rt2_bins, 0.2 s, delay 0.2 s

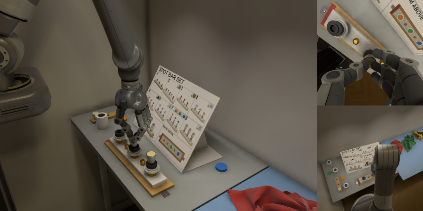R 405 -136 136, 0 0 -100, 68 -73 0, 3, tips 0 -14 175, 30 13 178, 0 12 177, -30 14 178. Camera 76 -922 664, 43 78 -45, 87 -49 -2

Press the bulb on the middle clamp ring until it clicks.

0 128 128 143 128 128 128 150 128 130 127 128 129 128 128 129 127 128 128 128
